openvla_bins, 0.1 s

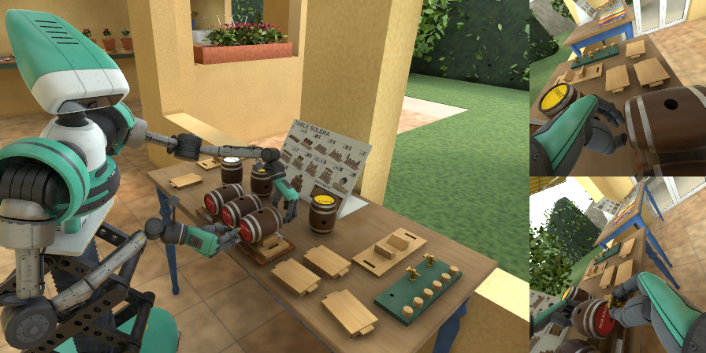R -97 165 1012, 67 -10 74, 67 51 -54, 3, tips 15 36 125, 25 54 126, 6 55 125, -10 43 56, -22 42 51. L 53 144 1172, -23 94 26, -82 -33 46, 16, tips 15 -31 124, 24 -62 125, 6 -62 125, -10 -40 66, -21 -39 60. Base. Camera 712, 2 -90 -44

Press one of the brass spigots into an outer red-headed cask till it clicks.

125 137 137 135 133 128 0 128 128 128 128 128 128 128 128 128 128 128 128 128 128 128 128 128 128 128 128 128 42 128 128 128 128 128 128 128 128 128 128 128 128 128 128 128 128 128 128
